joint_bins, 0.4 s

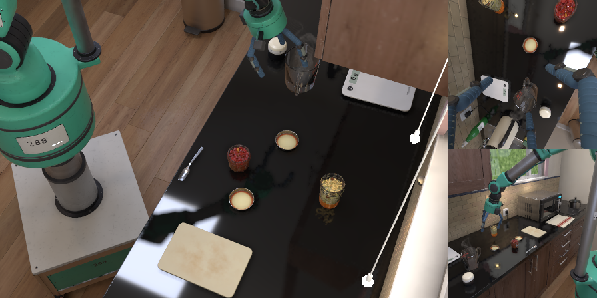R joints -67 8 27 89 -1 35 -120, 340 714 251, 14 30 -94, 15 -95 -28, 128. Torso joints 181. Camera 1338 202 1430, -54 18 -82, 35 94 -3

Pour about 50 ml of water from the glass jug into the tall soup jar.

108 169 118 92 127 164 99 255 128
